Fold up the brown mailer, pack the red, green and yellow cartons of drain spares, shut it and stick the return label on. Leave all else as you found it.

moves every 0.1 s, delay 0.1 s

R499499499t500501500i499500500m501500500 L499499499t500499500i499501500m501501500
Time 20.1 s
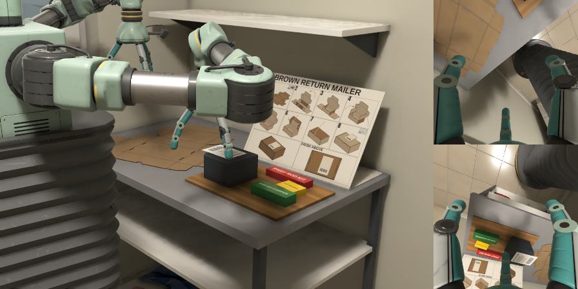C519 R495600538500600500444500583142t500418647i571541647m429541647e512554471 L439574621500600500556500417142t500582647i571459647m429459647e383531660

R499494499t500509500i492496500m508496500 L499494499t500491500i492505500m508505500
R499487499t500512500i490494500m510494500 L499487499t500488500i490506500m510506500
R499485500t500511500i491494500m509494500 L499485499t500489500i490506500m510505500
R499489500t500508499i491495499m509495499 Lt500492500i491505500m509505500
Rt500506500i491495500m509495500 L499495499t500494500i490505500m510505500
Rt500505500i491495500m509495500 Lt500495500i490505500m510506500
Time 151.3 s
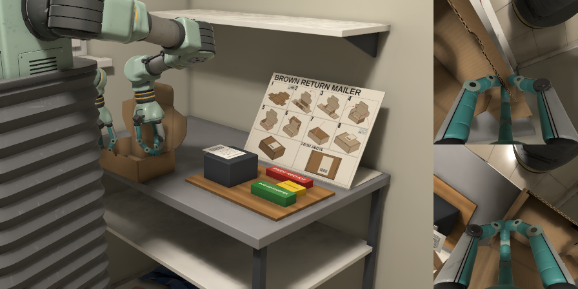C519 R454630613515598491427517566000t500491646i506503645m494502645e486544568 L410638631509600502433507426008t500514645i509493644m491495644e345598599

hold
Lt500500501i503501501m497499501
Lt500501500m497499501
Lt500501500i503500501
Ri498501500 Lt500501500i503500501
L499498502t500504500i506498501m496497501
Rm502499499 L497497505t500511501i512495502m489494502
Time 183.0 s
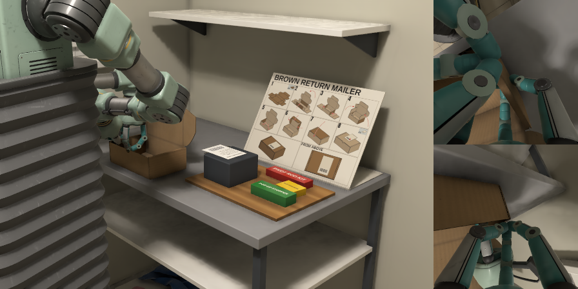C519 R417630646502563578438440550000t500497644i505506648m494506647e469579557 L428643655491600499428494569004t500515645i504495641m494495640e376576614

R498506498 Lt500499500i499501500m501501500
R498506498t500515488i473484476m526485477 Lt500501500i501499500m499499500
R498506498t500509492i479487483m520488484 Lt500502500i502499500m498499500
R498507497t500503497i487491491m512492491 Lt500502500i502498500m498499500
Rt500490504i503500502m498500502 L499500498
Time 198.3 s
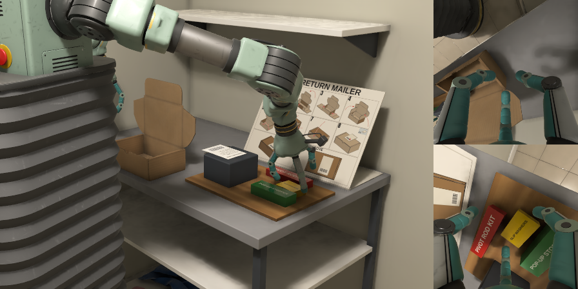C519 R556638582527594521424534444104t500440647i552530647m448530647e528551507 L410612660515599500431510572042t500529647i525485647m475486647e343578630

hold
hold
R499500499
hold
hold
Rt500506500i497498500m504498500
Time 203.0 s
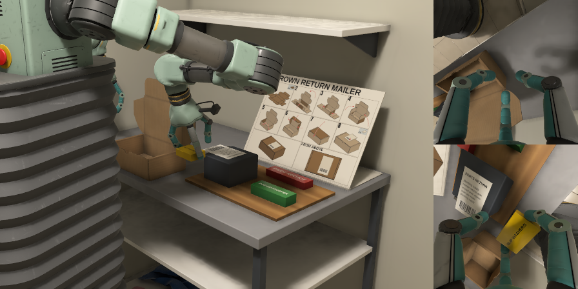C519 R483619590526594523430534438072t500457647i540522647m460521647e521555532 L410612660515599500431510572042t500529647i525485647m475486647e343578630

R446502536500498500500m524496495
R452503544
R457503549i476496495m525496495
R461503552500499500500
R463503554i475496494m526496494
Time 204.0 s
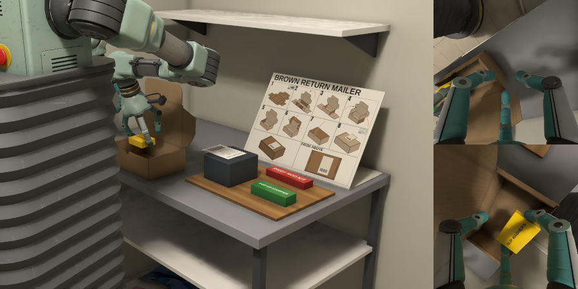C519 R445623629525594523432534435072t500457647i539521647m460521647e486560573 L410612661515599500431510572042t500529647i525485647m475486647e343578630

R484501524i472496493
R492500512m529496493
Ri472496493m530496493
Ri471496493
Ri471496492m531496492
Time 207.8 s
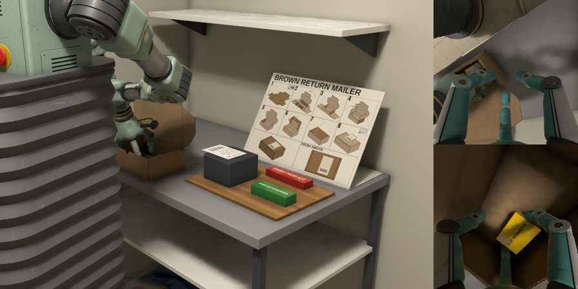C519 R438644639525594524432534435076t500452647i539523647m461522647e470571575 L410612661515599500431510572042t500529647i525485647m475486647e343578630

R500497498i472501492m529500492
R500497498i473499493m528499493
R500495499i473498494m526499493
R500491499i473498494m525499494
R500484499i474497494m524499494
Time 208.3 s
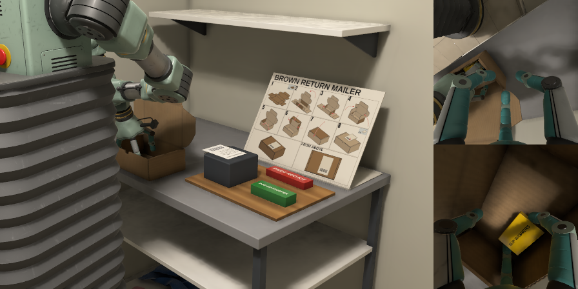C519 R438644639525594524433534435083t500448647i540530646m461526646e470570575 L410612661515599500431510572042t500529647i525485647m475486647e343578630

R501475498i475497495m523498495
R502467496i476496495m522498495
R504461492i477495496m521498496
R506459486i478495496m520498496
R508461477i480495497
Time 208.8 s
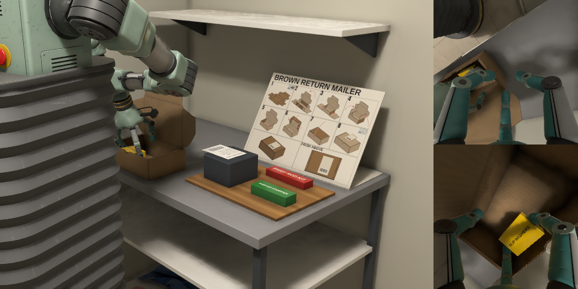C519 R439634638525594524432534435084t500448647i539531646m460527646e475566576 L410612661515599500431510572042t500529647i525485647m475486647e343578630

R507467473i481494497m519498497
R507474474i482494497m518498497
R504482479499500500500i482494498m516498497
R503489487i483494498m515498498
Ri485493498m514498498
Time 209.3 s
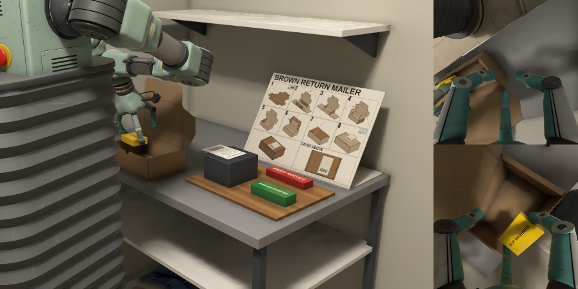C519 R442621629524594524432535435083t500448647i540529646m460527646e485559575 L410612661515599500431510572042t500529647i525485647m475486647e343578630

Ri486494498m514498498
Ri487494499m512498499
Ri488494499m511498499
Ri490495499m510498499
Ri491497499m510498499
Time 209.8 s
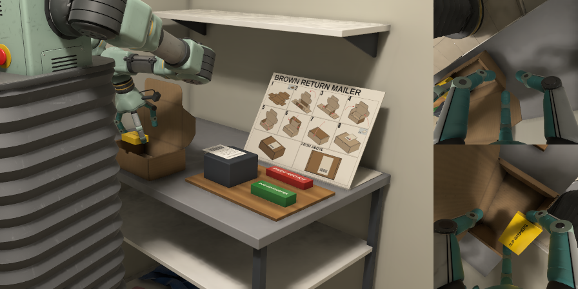C519 R442620628525594524432534435082t500448647i540524647m459527646e485559575 L410612661515599500431510572042t500529647i525485647m475486647e343578630

Ri492499499m509497499
Ri493500499m507497499
Ri494501499
Ri495502499m506498499
Ri495502500m505499500
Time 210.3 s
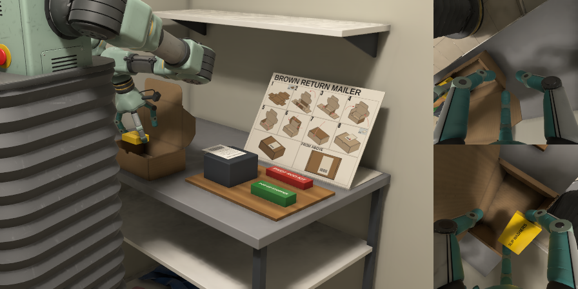C519 R442620628525594524432534435082t500448647i541523647m459526646e485559575 L410612661515599500431510572042t500529647i525485647m475486647e343578630

Ri496502500m504499500
Ri497501500m503499500
Ri498501500m502499500
R499499502m501500500
R497501510i499501500
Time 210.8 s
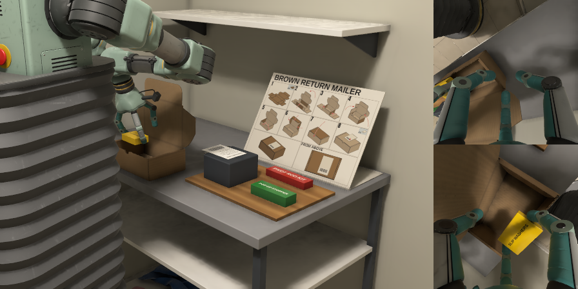C519 R442620628525594524432534435083t500448647i541526647m459525646e485559575 L410612661515599500431510572042t500529647i525485647m475486647e343578630

R494504518i500500499m500501500
R492509525i501500499m499500500
R493515525i501500500
R494522520i502500500m498500500
R496528512i502500500m498501500
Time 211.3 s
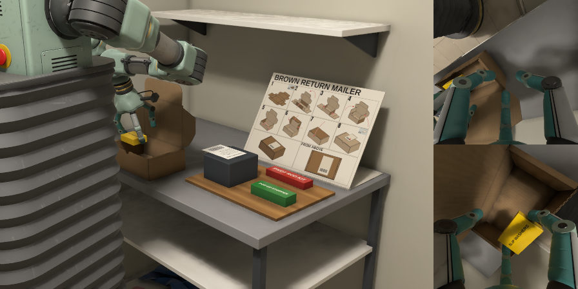C519 R440623636525594523432534434085t500448647i543527646m457526646e479560577 L410612661515599500431510572042t500529647i525485647m475486647e343578630

R498531506i502500500m497501500
R499532501i502500500
R500530500
R500526499
R500519499
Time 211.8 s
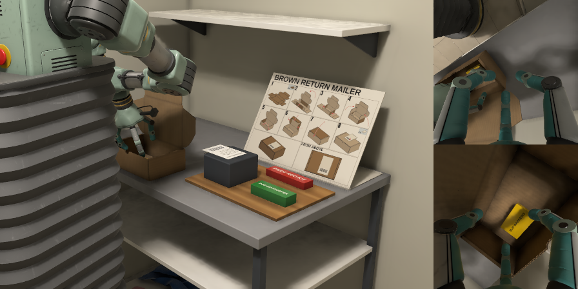C519 R439636639525594523432534435088t500448647i545526646m455526646e472567576 L410612661515599500431510572042t500529647i525485647m475486647e343578630

R500513498
R500510498
R500508498
R500505499
hold
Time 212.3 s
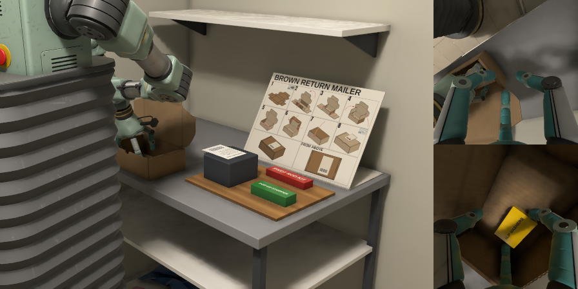C519 R438643639525594523432534435089t500448647i546526646m455526646e470570575 L410612661515599500431510572042t500529647i525485647m475486647e343578630

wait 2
Ri504503500m497502500
Ri506504500m495503500
Rm494503500
Ri507504500m492505500
Ri507504500m492505500
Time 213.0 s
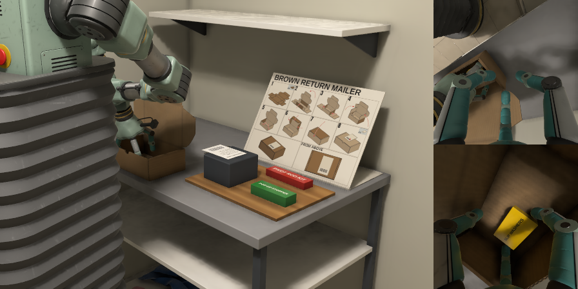C519 R438644640524594524432534435094t500448647i550529646m451528647e470571575 L410612661515599500431510572042t500529647i525485647m475486647e343578630

Ri507504500m493505500
Rm496504500
Ri502501501m500502500
Ri498499500m504499499
hold
Ri493497500m507496500
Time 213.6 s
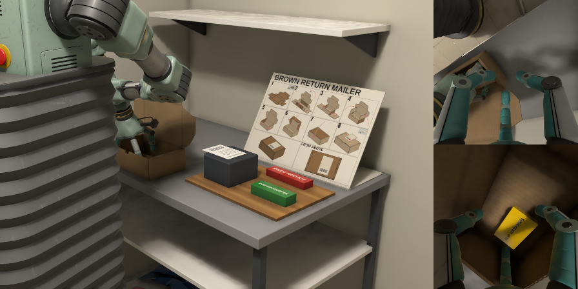C519 R438644640524594523432534435103t500448647i556532647m446531647e470571575 L410612661515599500431510572042t500529647i525485647m475486647e343578630

Ri491497500m503498500
Ri489496500m500499501
Ri490497500
R500499498499500501500i496499500m497501500
R500500497497500504500i504502500m495501500
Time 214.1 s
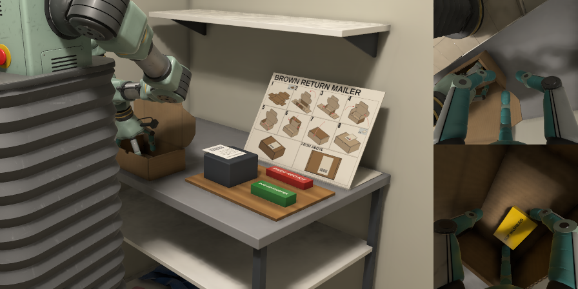C519 R438644640524594523432534434092t500447647i545528646m452528647e470571575 L410612661515599500431510572042t500529647i525485647m475486647e343578630

R500500497494500507500i507502500m494502500
R499501496491500510500i507502500m494504500
R499501496490500511500i508503500m497504500
R499501496491500510500i504502500m501504499
R499500496493500507500i501501500m505502499
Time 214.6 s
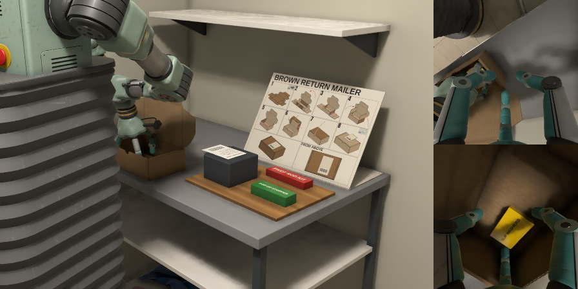C519 R438645638515598515430521432100t500447647i551529647m446530647e470570575 L410612661515599500431510572042t500529647i525485647m475486647e343578630

Ri499500500m504498500
hold
Rm500498501
R501498499m499499500
hold
Rt500507500
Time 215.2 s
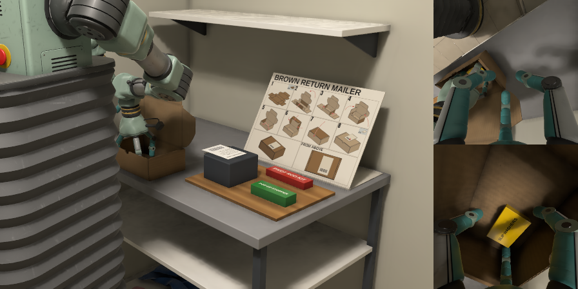C519 R437645638509599508429512431099t500448647i553530647m449530647e470570576 L410612661515599500431510572042t500529647i525485647m475486647e343578630

Rt500515501
Rt500513502
Rt500512502
Rt500513501
Rt500515499
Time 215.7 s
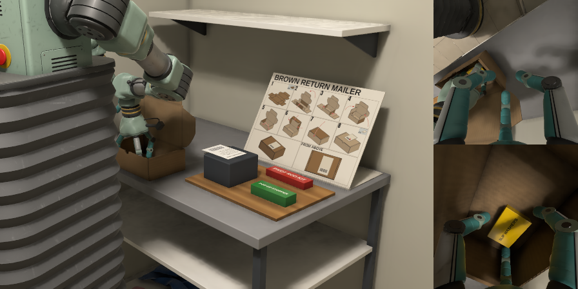C519 R437645638509599508429512431089t500462648i553530647m449530646e470570576 L410612661515599500431510572042t500529647i525485647m475486647e343578630

Rt500516498
Rt500512498
hold
hold
hold
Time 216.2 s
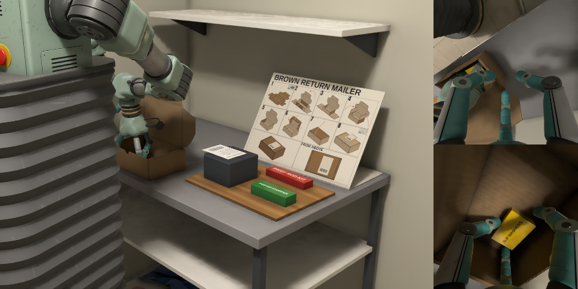C519 R437645638509599508429512431076t500482647i553530647m449530646e470570576 L410612661515599500431510572042t500529647i525485647m475486647e343578630

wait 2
R499499497
R498498496
R499494496
R501487498
R504477500
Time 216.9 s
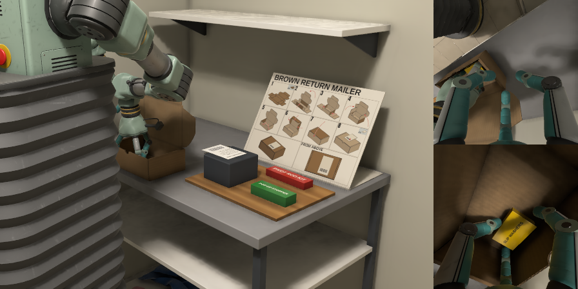C519 R437645637509599508429512431075t500483647i553530647m449530646e470570575 L410612661515599500431510572042t500529647i525485647m475486647e343578630

R505467500
R506459497
R507455492
R508457483
R509462476
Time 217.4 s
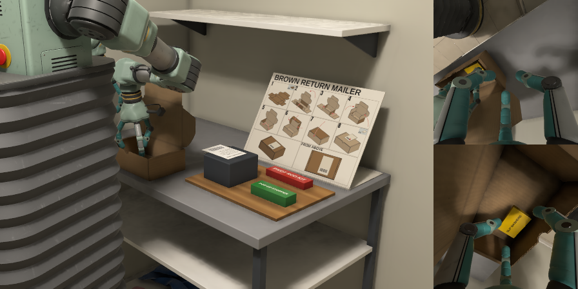C519 R439632637509599509429512431075t500483647i552530647m449530646e477563577 L410612661515599500431510572042t500529647i525485647m475486647e343578630

R508470474
R507478478
R504487485
hold
hold
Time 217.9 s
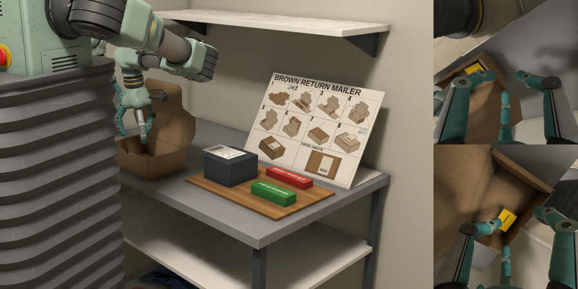C519 R442620628509599509429512431075t500483647i552530647m449530646e487557574 L410612661515599500431510572042t500529647i525485647m475486647e343578630

hold
hold
hold
R506497490t500471500i488493500m511494500
R513496480t500468501i495497500m504498500
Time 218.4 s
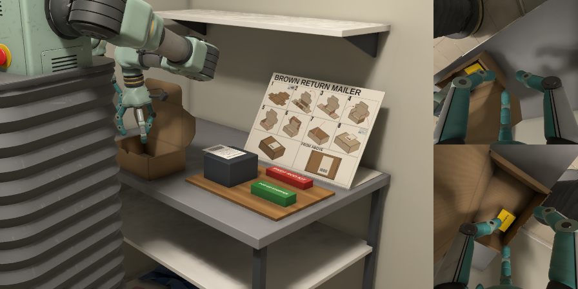C519 R442620628509599508429512431075t500482647i552530647m449530646e488556574 L410612661515599500431510572042t500529647i525485647m475486647e343578630

R524494466
R531493456t500483499m498501500e539499468
R537492448t500491499e544498460
R540491445e545497455
R542491445500503500500
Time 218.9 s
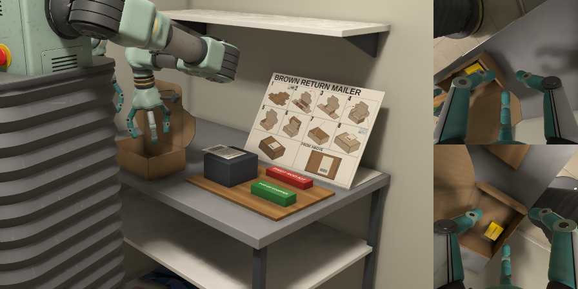C519 R453618612509599509429512431092t500446647i547527647m453527647e500556565 L410612661515599500431510572042t500529647i525485647m475486647e343578630

R543492447500506500500
R543494456501513501500
R543495466501519502500
R542497479502528502500
R543498490503535503500
